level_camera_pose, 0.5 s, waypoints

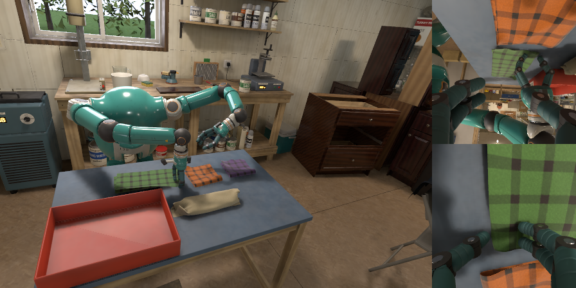R -99 671 890, -3 100 5, -36 -6 93, 38, tips 0 -28 145, 12 27 147, -12 27 146. L -7 542 1032, -73 59 -34, 42 0 -91, 49, tips 0 34 146, 12 -33 147, -12 -32 147. Base. Camera 689, 5 46 89, 99 -11 0
R475668472497600505464494593038t500500500i500500500m500500500 L498635508427559466542500409049t500500500i500500500m500500500 B500500500

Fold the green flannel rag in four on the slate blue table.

R476669471497600507464493593000t500524492i500480494m500481494 L498635508427559466542500409050
